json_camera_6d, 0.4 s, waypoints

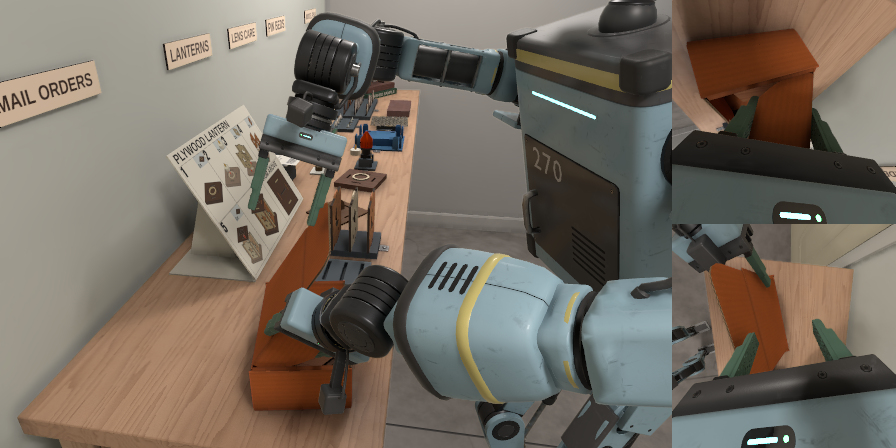R -74 -21 679, -29 94 16, -95 -26 -18, 75. L -55 157 661, -45 33 83, -84 -47 -27, 65. Base. Camera 549, -1 -89 -45
{"right": {"position": [-0.074, -0.021, 0.679], "rotation": [0.127, 0.205, -0.970, -0.948, -0.264, -0.180], "gripper": 0.075}, "left": {"position": [-0.055, 0.157, 0.661], "rotation": [-0.302, 0.817, -0.491, -0.840, -0.472, -0.267], "gripper": 0.065}, "base": [0.000, 0.000, 0.000]}

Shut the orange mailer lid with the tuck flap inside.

{"right": {"position": [-0.053, -0.012, 0.686], "rotation": [0.128, 0.202, -0.971, -0.948, -0.265, -0.180], "gripper": 0.075}, "left": {"position": [-0.055, 0.158, 0.660], "rotation": [-0.300, 0.815, -0.495, -0.840, -0.472, -0.269], "gripper": 0.062}, "base": [0.000, 0.000, 0.000]}
